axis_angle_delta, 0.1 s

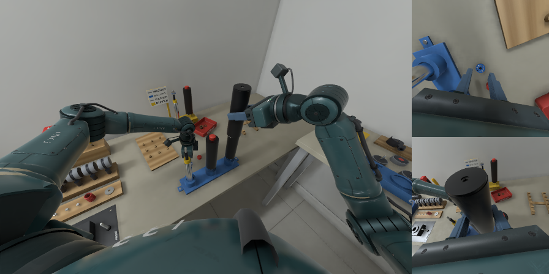R 486 20 358, 47 73 -50, 84 -54 0, 49. L 498 210 47, -1 1 -100, 96 27 -1, 36. Base. Head 15 43. Camera 110 22 598, 70 19 -69, 26 -97 0

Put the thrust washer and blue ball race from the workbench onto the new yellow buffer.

right position: -0.1 0.0 0.1; rotation: 0.82 -0.57 -0.04 0.2; gripper: 3.9
left position: 0.0 0.1 -0.2; rotation: 0.14 -0.83 0.53 0.2
base: 0.0 0.0 0.0
head: -0.2 0.0
